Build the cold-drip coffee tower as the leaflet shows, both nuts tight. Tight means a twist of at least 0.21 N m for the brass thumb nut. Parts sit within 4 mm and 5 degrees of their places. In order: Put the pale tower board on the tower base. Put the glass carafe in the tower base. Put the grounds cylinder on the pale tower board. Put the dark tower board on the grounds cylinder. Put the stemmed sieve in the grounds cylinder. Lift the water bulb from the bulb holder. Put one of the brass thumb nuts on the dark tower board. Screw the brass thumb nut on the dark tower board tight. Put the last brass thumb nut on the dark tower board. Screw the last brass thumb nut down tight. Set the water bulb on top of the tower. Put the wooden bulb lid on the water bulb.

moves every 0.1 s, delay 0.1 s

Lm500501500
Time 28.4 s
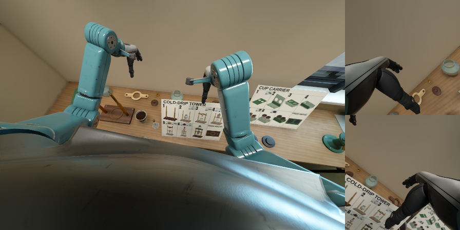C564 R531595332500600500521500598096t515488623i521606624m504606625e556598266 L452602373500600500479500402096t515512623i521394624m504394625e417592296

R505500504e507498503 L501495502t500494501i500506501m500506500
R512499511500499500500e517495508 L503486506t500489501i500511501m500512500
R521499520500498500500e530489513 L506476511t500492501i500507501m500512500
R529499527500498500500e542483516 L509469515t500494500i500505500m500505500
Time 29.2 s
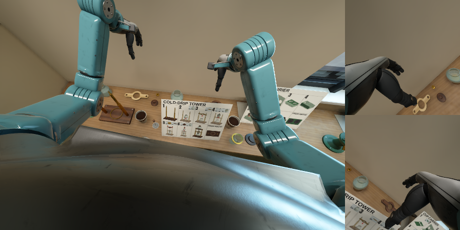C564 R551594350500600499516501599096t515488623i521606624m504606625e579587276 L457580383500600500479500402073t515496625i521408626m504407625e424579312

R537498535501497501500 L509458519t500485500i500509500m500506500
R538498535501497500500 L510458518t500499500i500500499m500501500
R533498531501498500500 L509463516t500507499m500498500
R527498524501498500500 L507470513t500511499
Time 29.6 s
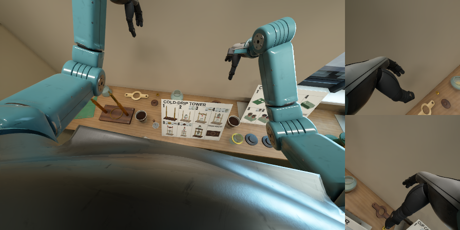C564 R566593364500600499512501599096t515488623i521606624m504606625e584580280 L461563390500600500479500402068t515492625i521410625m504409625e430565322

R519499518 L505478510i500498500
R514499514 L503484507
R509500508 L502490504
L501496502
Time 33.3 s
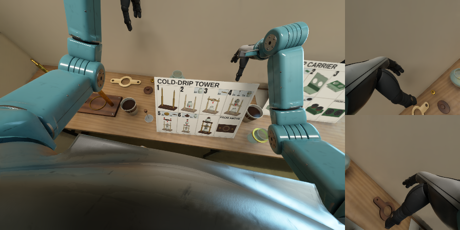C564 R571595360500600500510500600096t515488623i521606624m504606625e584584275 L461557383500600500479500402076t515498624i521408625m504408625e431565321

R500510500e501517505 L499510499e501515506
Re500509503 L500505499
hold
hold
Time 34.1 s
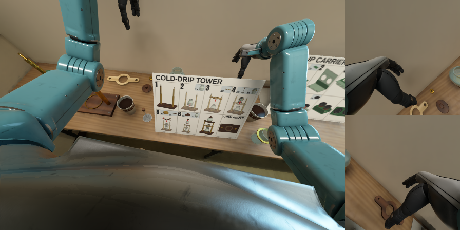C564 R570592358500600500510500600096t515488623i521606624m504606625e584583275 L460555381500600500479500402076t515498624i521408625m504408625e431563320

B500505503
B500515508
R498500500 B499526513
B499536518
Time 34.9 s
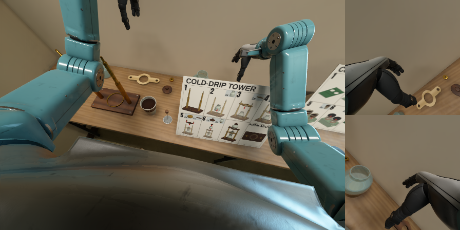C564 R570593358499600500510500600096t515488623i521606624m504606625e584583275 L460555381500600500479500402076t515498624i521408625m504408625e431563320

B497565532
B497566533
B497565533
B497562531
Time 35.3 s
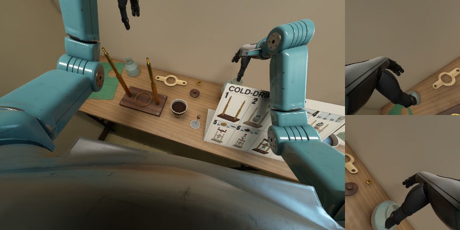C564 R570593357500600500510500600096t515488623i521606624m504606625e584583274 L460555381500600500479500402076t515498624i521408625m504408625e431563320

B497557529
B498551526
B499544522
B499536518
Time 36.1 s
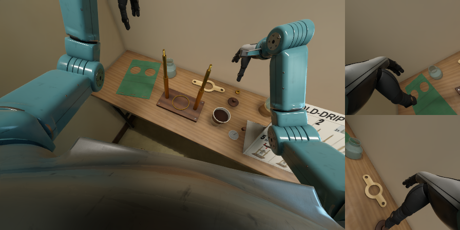C564 R570592357500600500510500599096t515488623i521606624m504606625e585583275 L461555381500600500479500402076t515498624i521408625m504408625e432563320

hold
hold
hold
hold
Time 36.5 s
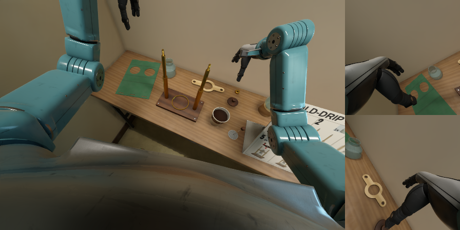C564 R570592358500600500510500600096t515488623i521606624m504606625e584583275 L460555381500600500479500402076t515498624i521408625m504408625e431563320

hold
R496508504500501500500
R491517509500502500500
R486527514500504500500
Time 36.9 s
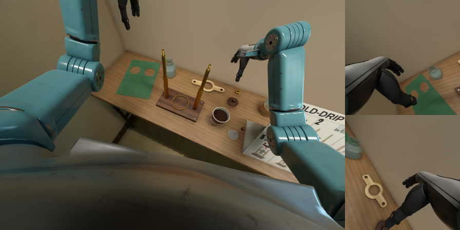C564 R569596359499600500511500599096t515488623i521606624m504606625e582584275 L460555381500600500479500402076t515498624i521408625m504408625e431563320

R483532517500506500500e488503503
R481537519500507500500e494498505
R481540520501508500500e493496507
R481541520501510500500e483499508
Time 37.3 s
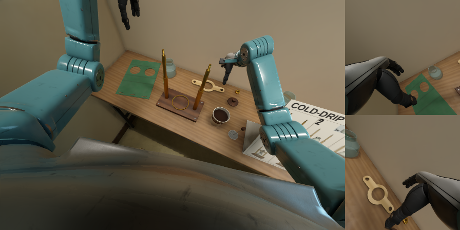C564 R561611367500600499521501598096t515488623i521606624m504606625e578584277 L460555381500600500479500402076t515498624i521408625m504408625e431563320

R482540518501510500500
R484534516501509500500
R488527513501508500500
R492519510501506500500
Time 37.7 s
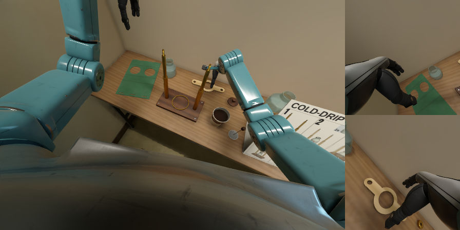C564 R555625374499600500534500594096t515488623i521606624m504606625e568583281 L460555381500600500479500402076t515498624i521408625m504408625e431563320

R495514508500505500500
R497508506
R498504503501502499500
R499502501
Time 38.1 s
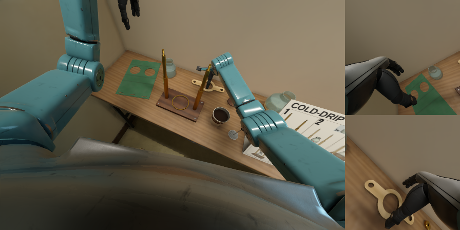C564 R553629376500600500538500592096t515488623i521606624m504606625e564581283 L460555381500600500479500402076t515498624i521408625m504408625e431563320

R500501500500500500500
hold
hold
hold
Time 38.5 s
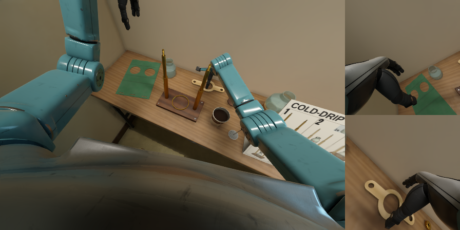C564 R553630376500600500539500592096t515488623i521606624m504606625e564581283 L460555381500600500479500402076t515498624i521408625m504408625e431563320

hold
R501505500
R502511500
R501518500
R500520500
R499518500
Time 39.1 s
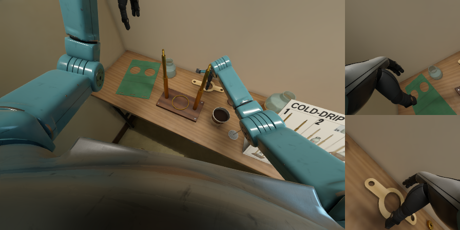C564 R554635376500600500539500592096t515488623i521606624m504606625e563582283 L460555381500600500479500402076t515498624i521408625m504408625e431563320

R499514500
R500511500
R501508500
R500506500
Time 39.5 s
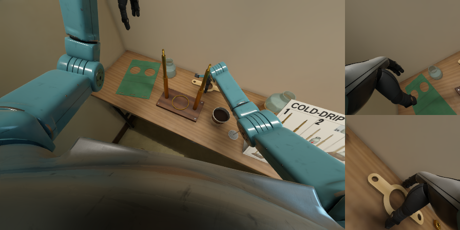C564 R554641376500600500538500592096t515488623i521606624m504606625e562582283 L460555381500600500479500402076t515498624i521408625m504408625e431563320

R500504500
hold
hold
hold
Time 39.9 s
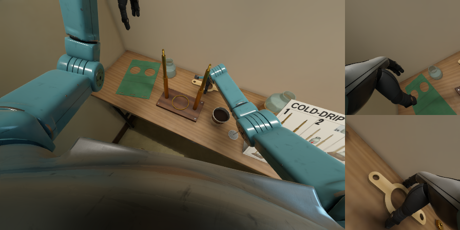C564 R554642377500600500538500592096t515488623i521606624m504606625e561582283 L460555381500600500479500402076t515498624i521408625m504408625e431563320

hold
hold
R501501500
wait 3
Rt500504501i500495501m500495500
hold
Ri500495501m500495500
Rt500507500i500495500m500494500
Ri500495500m500494500
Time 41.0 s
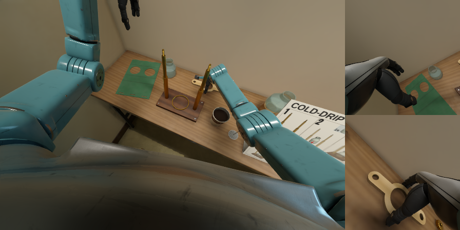C564 R554642377500600500538500592095t515492624i521600625m504603625e561582283 L460555381500600500479500402076t515498624i521408625m504408625e431563320

Rt500506500i500496500m500494501
Rt500499500i500501500m500494500
Rm500494501
hold
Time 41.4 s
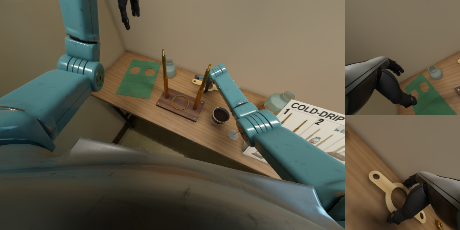C564 R554642377500600500538500592089t515494624i521599625m504598625e561582283 L460555381500600500479500402076t515498624i521408625m504408625e431563320

Rt500511502i500494501m500499501
Rt500519502i500489502m500496501
Rt500524501i500486501m500494500
Rm500493500
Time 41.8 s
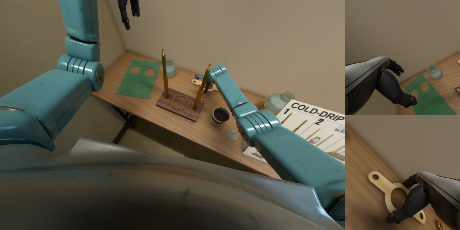C564 R554642377500600501538499592086t515497625i521597626m504598625e561582283 L460555381500600500479500402076t515498624i521408625m504408625e431563320

Ri499486501m500492500
hold
R500500500
R500496499
R500489499
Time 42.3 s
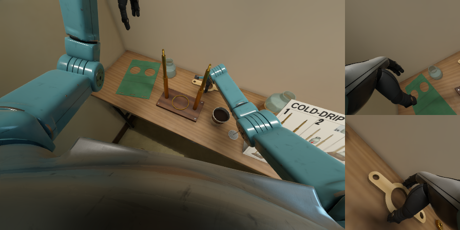C564 R554642376500600500539500592085t515498624i521597625m504597625e562582283 L460555381500600500479500402076t515498624i521408625m504408625e431563320

R500481501500499500500
R500476501500498500500
R499468500500497500500
R498460499500496500500
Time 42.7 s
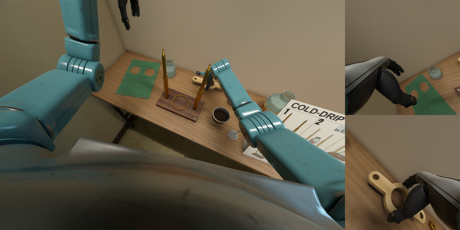C564 R554632376500600500536500593085t515498624i521597625m504597625e564582282 L460555381500600500479500402076t515498624i521408625m504408625e431563320

R496454498500495500500e512493503
R492452497499494500500e510491506
R487452496499495500500e504490507
R483453495500495500500
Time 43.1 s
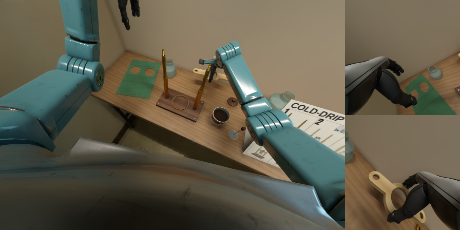C564 R551612375500600500529500596085t515498624i521597625m504597625e568579284 L460555381500600500479500402076t515498624i521408625m504408625e431563320

R478454494500496500500
R475457493499496500500
R471460493499497500500
R468462492500498500500e493481514
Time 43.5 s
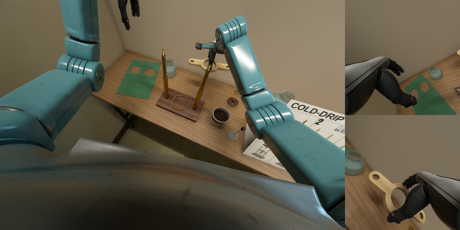C564 R540594372500600500524500597085t515498624i521597625m504597625e565575288 L460555381500600500479500402076t515498624i521408625m504408625e431563320

R465465492500498500500e496477515
R464469492e497473515
R467476493e495475513
R474483496500499500500e495479510
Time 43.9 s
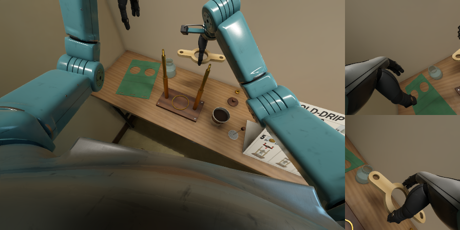C564 R526581369500600500522499598085t515498624i521597625m504597625e563564294 L460555381500600500479500402076t515498624i521408625m504408625e431563320

R480489499e496483508
R485493500e497485506
R492497500e499491503
hold
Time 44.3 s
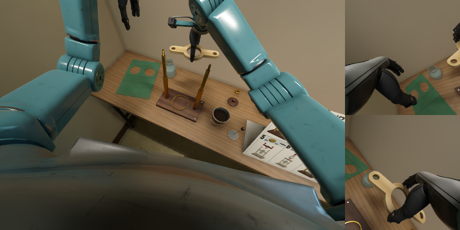C564 R519578369501600500521499598085t515498624i521597625m504597625e562559297 L460555381500600500479500402076t515498624i521408625m504408625e431563320

hold
Rt502520501i499486502
hold
B500499495
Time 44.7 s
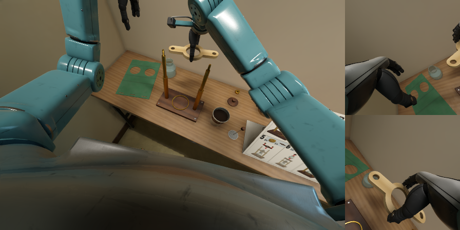C564 R519578369500600500521500598085t516497624i521597625m504597625e562559297 L460555381500600500479500402076t515498624i521408625m504408625e431563320

B500499481
B499499463
B499499449
B499499443
